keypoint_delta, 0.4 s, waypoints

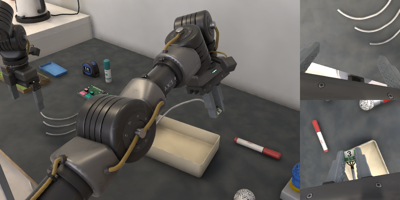R 158 430 607, 31 94 -16, -69 10 -72, 19. L -396 513 790, 0 100 0, 84 0 -54, 110. Camera 619, -1 55 84, 100 2 0

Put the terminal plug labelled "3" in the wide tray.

R475610515486503487513499515 L500500500
